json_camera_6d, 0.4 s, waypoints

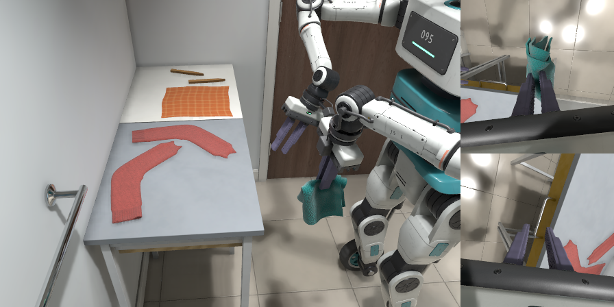R 161 -19 1189, -46 77 44, -86 -25 -45, 32. L 235 70 928, -6 66 75, 23 74 -63, 11. Base. Camera 1564, 0 -80 -60
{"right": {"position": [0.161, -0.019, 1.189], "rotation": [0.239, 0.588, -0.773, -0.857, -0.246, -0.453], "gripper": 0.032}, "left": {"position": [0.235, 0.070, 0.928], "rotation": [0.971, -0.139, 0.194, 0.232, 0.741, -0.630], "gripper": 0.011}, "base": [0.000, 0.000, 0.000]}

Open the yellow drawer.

{"right": {"position": [0.160, -0.019, 1.190], "rotation": [0.240, 0.587, -0.773, -0.858, -0.245, -0.452], "gripper": 0.032}, "left": {"position": [0.234, 0.069, 0.930], "rotation": [0.971, -0.143, 0.193, 0.235, 0.740, -0.630], "gripper": 0.006}, "base": [-0.006, 0.000, -0.126]}
